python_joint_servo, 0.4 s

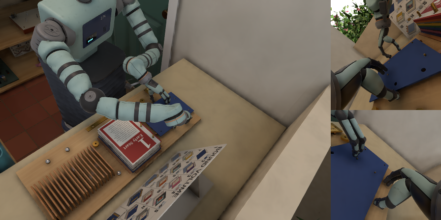R joints 78 36 -52 53 121 -80 -21, 645 -109 40, -11 3 -99, 36 93 -1, 46, tips 13 10 104, 18 68 105, 4 69 105. L joints 57 7 -53 103 33 -127 113, 510 -59 48, 31 2 -95, -95 -7 -31, 60, tips 12 -3 105, 18 -76 105, 4 -76 105. Torso joints 181. Base. Camera 805 -680 858, -24 57 -78, 86 50 10
right.servo_j([1.362, 0.633, -0.902, 0.933, 2.108, -1.392, -0.373])
right.gripper.move(0.046)
right.move_thumb(0.013, 0.010, 0.104)
right.move_index(0.018, 0.068, 0.105)
right.move_middle(0.004, 0.069, 0.105)
left.servo_j([0.997, 0.122, -0.932, 1.790, 0.576, -2.222, 1.975])
left.gripper.move(0.060)
left.move_thumb(0.012, -0.003, 0.105)
left.move_index(0.018, -0.076, 0.105)
left.move_middle(0.004, -0.076, 0.105)
torso.move(0.181)
base.move(0.000, 0.000, 0.000)

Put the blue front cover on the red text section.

right.servo_j([1.338, 0.645, -0.906, 0.978, 2.087, -1.366, -0.362])
left.servo_j([1.012, 0.130, -0.944, 1.760, 0.571, -2.182, 1.975])
